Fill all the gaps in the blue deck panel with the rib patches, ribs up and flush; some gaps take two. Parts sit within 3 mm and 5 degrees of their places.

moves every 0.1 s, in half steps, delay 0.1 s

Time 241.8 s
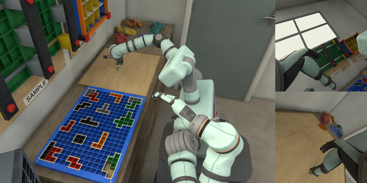C541 R472718577501600500522500598062t513502604i518577605m503577605e539650546 L525618373450558565559577476081t513510603i518411604m503410605e543672300

hold
R502496499
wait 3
R501496497
hold
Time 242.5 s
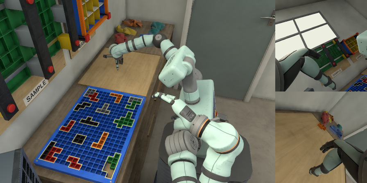C541 R472717578500600500522500597062t513502604i518577605m503577605e538650546 L525618373450558565559577476081t513510603i518411604m503410605e543672300

hold
R502498499
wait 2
B501497500
B503490500
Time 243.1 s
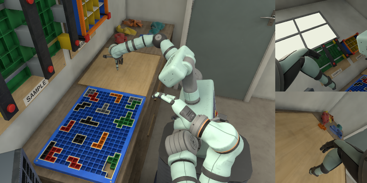C541 R472718577500600500522500597062t513502604i518577605m503577605e538650546 L525618373450558565559577476081t513510603i518411604m503410605e543672300

B506479500
R503502507500500500500 B509467500
B512457501
B514450501
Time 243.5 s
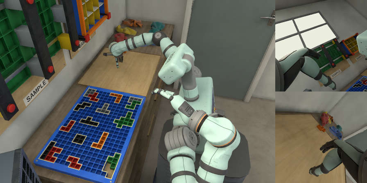C541 R472717585500600501522499597062t513502604i518577605m503577605e538650555 L525619380450557565559578476081t513510603i518411604m503410605e543672309

B516444500
B517440500
B518439501
B517440501
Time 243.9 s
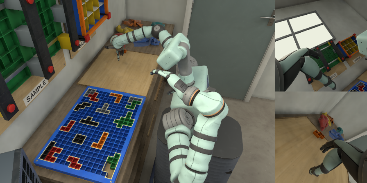C541 R472717611500600500522500598062t513502604i518577605m503577605e538650580 L525618407450558565559577476081t513510603i518411604m503410605e543672335

B516442500
B515447500
B513454501
B511463501
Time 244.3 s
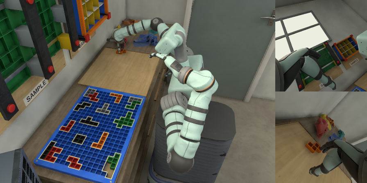C541 R471718641500600500522500598062t513502604i518577605m503577605e538650612 L526618437450558564559577476081t513510603i518411604m503410605e544672366

B508473500
B505484500
hold
hold
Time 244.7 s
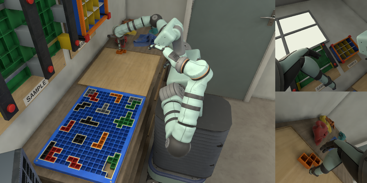C541 R471718652500600500522500598062t513502604i518577605m503577605e538650620 L525618448450558564559577476081t513510603i518411604m503410605e544673374

hold
hold
hold
hold
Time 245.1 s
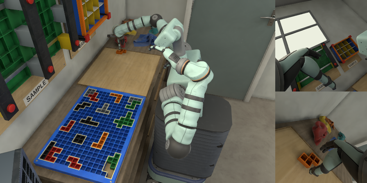C541 R471717650500600501522499598062t513502604i518577605m503577605e537650620 L526618446450558565559577476081t513510603i518411604m503410605e544672374

hold
hold
hold
hold
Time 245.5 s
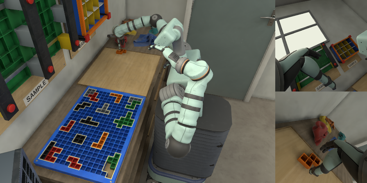C541 R471717651500600500522500598062t513502604i518577605m503577605e537650620 L525618446450558565559577476081t513510603i518411604m503410605e544672374

hold
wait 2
R503500501
R502520505
R502538510
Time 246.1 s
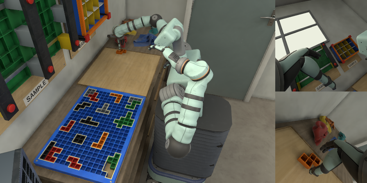C541 R471718651500600500522500598062t513502604i518577605m503577605e537650620 L525618446450558565559577476081t513510603i518411604m503410605e544672374

R502536508
R502524504
R503518501
R504518498t500504500i500496500m500497500
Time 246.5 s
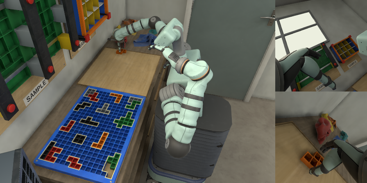C541 R471726653500600500522500598062t513502604i518577605m503577605e536654620 L525618446450558565559577476081t513510603i518411604m503410605e544672374

R504514498t500506500i500494500m500495500
R502508499t500506500i500494500m500495500
Rt500506500i500494500m500495500
R502498499500502500500t500505500i500494500m500495500
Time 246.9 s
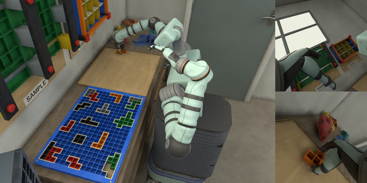C541 R471729653500600500522500598051t513507604i517571605m503572605e535656621 L525618446450558565559577476081t513510603i518411604m503410605e544672374

Rt500500501i500498500m500495500
Ri500500501m500495500
R503498501t500507500i500497500m500499500
Rt501515498i500492499m500499499
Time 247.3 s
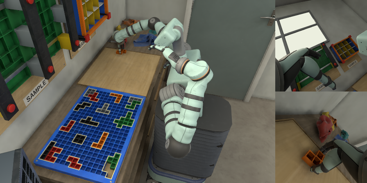C541 R471729653500600500523500597048t513507605i517568606m503568605e535656620 L525618446450558565559577476081t513510603i518411604m503410605e544672374

Rt501520497i500489498m500497499
Rm500495499
R502496499i500488498m500493499
R502488499
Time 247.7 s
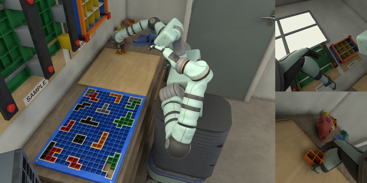C541 R471729653500600500523500597045t513511605i518568605m503569605e535656620 L525618446450558565559577476081t513510603i518411604m503410605e544672374

R502478499
R502464499
R502454495500498500500
R505458473500492500500
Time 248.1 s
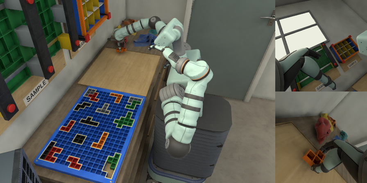C541 R471724652500600500522500597045t513510605i518568605m503568605e536654620 L525618446450558565559577476081t513510603i518411604m503410605e544672374

R509466448500484500500
R509476419500476500500
R512484400500472500500
R512492391498470501500e508470490
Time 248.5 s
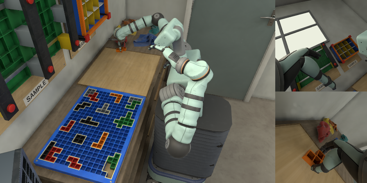C541 R472718636500600501505499600045t513510605i518568605m503568605e541647621 L525618446450558565559577476081t513510603i518411604m503410605e544672374

R513496389497468499500e498476486
R513498389499468498500
R511498389499468498500
R511498389497468499500
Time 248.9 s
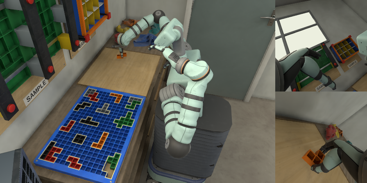C541 R474718614500600501484499599045t513510605i518568605m503568605e541643618 L525618446450558565559577476081t513510603i518411604m503410605e543672374

R513498389497468499500
R513498389497468499500
R513496389500466500500
R513498389500468500500
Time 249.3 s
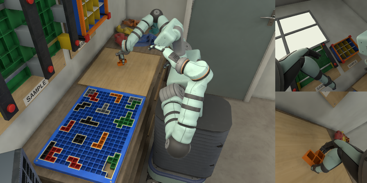C541 R476718590500600501460499592045t513510605i518568605m503568605e536639613 L525618446450558565559577476081t513510603i518411604m503410605e543672374

R513498389497468499500
R512498391497468499500
R512498391497468499500
R513498389497468499500
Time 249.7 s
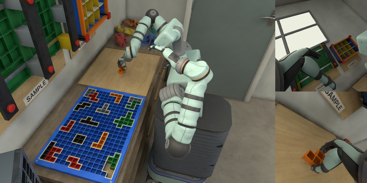C541 R478717563500600501437499577045t513510605i518568605m503568605e526635599 L525618446450558565559577476081t513510603i518411604m503410605e543672374

R513498389498468501500
R514498390498466501500
R514498390499466498500
R512498391499468498500
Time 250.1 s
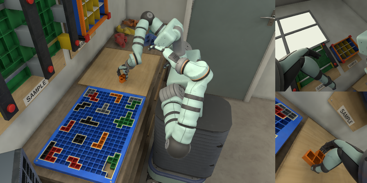C541 R481717538500600501419499559045t513510605i518568605m503568605e519634584 L525618446450558565559577476081t513510603i518411604m503410605e543672374

R511498389498468501500
R511496389498468501500
R513496393497468499500
R511498409497472499500e479524450
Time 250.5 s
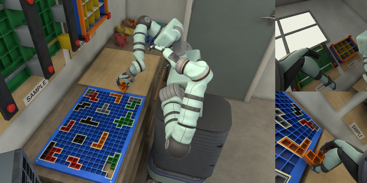C541 R482717517500600501409499541045t513510605i518568605m503568605e515634571 L525618446450558565559577476081t513510603i518411604m503410605e543672374

R509498428498478501500
R507498453496486502500
R504498476498492501500
R502496490
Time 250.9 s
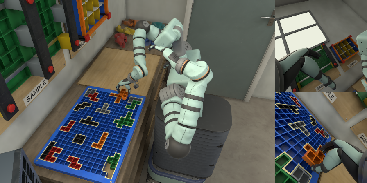C541 R484718502500600501404500527045t513510605i518568605m503568605e512638561 L525618446450558565559577476081t513510603i518411604m503410605e543672374

hold
R503496501498500501500
hold
hold
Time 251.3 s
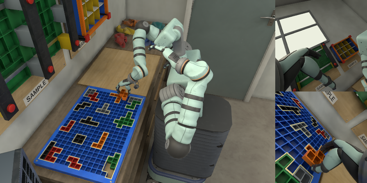C541 R484717502500600500404500527045t513510605i518568605m503568605e512638561 L525618446450558565559577476081t513510603i518411604m503410605e543672374

B499504500
B498512500
B497521500
B495529500
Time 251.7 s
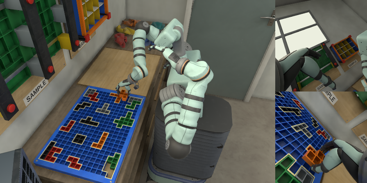C541 R484717499499600499404500527045t513510605i518568605m503568605e511638559 L525618444450558564559577476081t513510603i518411604m503410605e543672372

B493537500
B492544499
B491550499
B491555500
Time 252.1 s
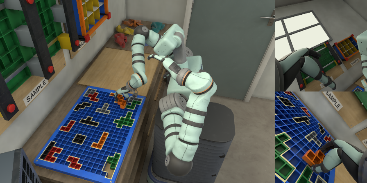C541 R482717481499600500404500527045t513510605i518568605m503568605e510638543 L523618425450558565559577476081t513510603i518411604m503410605e542672356

B490559500
B489563500
B488566500
B488568500
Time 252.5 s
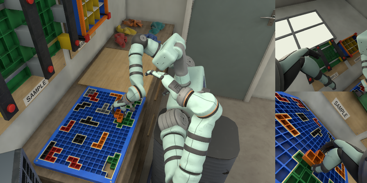C541 R478717450500600500404500527045t513510605i518568605m503568605e507638509 L520618394450558565559577476081t513510603i518411604m503410605e538672322

Rt502518497i499489499m501494499 B488568500
B488567499
R502498504 B489564499
B490562500
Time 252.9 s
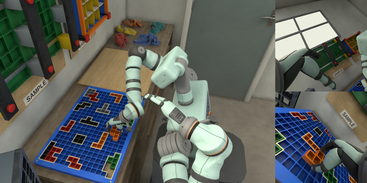C541 R476717423500600500404500527045t513510604i518568605m504568605e504638486 L517619367450558565559577476081t513510603i518411604m503410605e536672299

B490558500
B490553500
B492547500
B493540500
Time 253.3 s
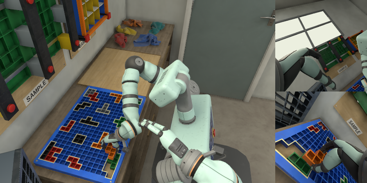C541 R473718398500600500404500527045t513510604i517568605m504568605e502638460 L514619342450558565559577476081t513510603i518411604m503410605e533672273

B494533500
B496525500
B497517500
B498508500
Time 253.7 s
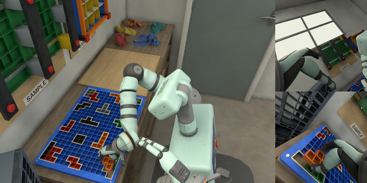C541 R472717385500600500404500527045t513510604i517568605m504568605e500638445 L513619328450558565559577476081t513510603i518411604m503410605e531671258

hold
hold
hold
hold
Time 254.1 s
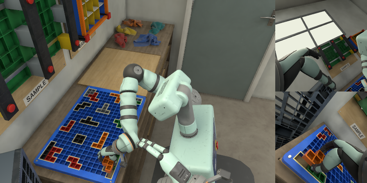C541 R472717384500600500404500527045t513510604i517568605m504568605e500638443 L513618329450558565559577476081t513510603i518411604m503410605e531672256

hold
hold
hold
hold
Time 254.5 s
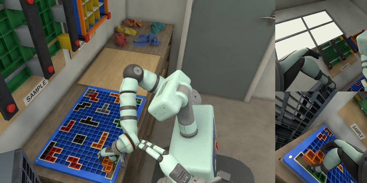C541 R472717384500600500404500527045t513510604i517568605m504568605e500638443 L513618328450558565559577476081t513510603i518411604m503410605e531672256

hold
hold
Rt500517497
hold
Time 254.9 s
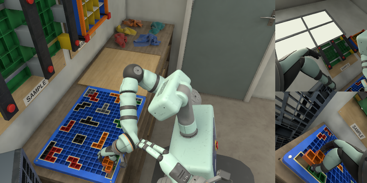C541 R472718384500600500404500527045t513510604i517568605m504568605e500638443 L513618328450558565559577476081t513510603i518411604m503410605e531672256

hold
R503510492502498499500
R504522485504496498500
R503520488
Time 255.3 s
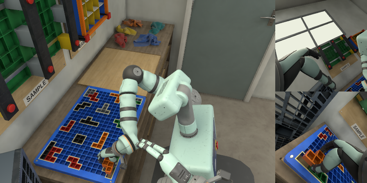C541 R472720382500600501404500526045t513510604i517568605m504568605e500638442 L513618328450558565559577476081t513510603i518411604m503410605e531672256

R503512497
R503508501
R503508503
R503510503
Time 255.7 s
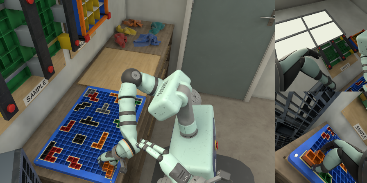C541 R472723381500600502403500526045t513510604i517568605m504568605e498641439 L513618328450558565559577476081t513510603i518411604m503410605e531672256

R503512501t500513498i500491499m500496499
R503508501t500504500i500497500m500499500
R503502501t500499500i500501500m500501500
Rt500499500i500501500m500501500
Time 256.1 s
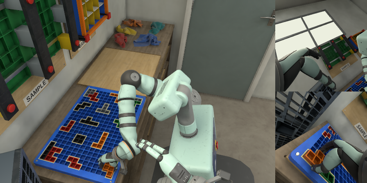C541 R472726381500600502403500526047t513509604i518568605m504569605e497643439 L513618328450558565559577476081t513510603i518411604m503410605e531672256

Rt500499500i500502500m500502500
Rt500498500i500502500m500503500
Rt500494500i500506500m500506500
Rt500494500i500506500m500506500
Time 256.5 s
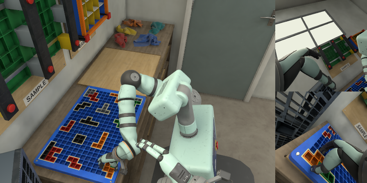C541 R472726381500600502403500526052t513507604i518571605m504572605e497643438 L513618328450558565559577476081t513510603i518411604m503410605e531672256

Rm500505500
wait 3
Rm500499500
hold
hold
R503496503
hold
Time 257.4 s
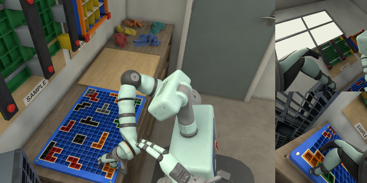C541 R472726381500600502403500526062t513502604i518576605m504577605e497643439 L513618328450558565559577476081t513510603i518411604m503410605e531672256

hold
hold
R501488502
R501474502
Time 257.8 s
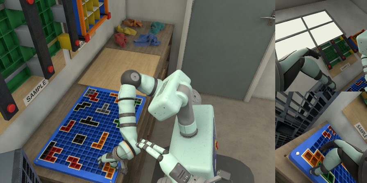C541 R472725382500600502403500526062t513502604i518576605m504577605e498642439 L513618328450558565559577476081t513510603i518411604m503410605e531672256

R503450501
R503430501
R503418501
R503416501498500501500
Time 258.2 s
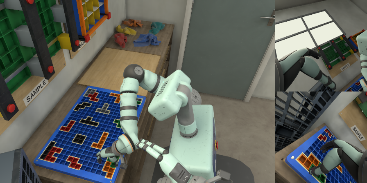C541 R472714382500600501403500526062t513502604i518576605m504577605e501636441 L513618328450558565559577476081t513510603i518411604m503410605e531672256

R503432501
R501454502
R501476502
hold
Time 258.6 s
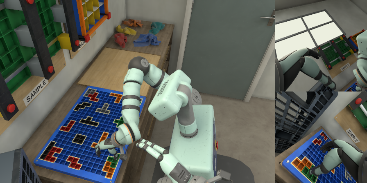C541 R472701382500600501403500525062t513502604i518576605m504577605e506629444 L513618328450558565559577476081t513510603i518411604m503410605e531672256

hold
hold
hold
hold
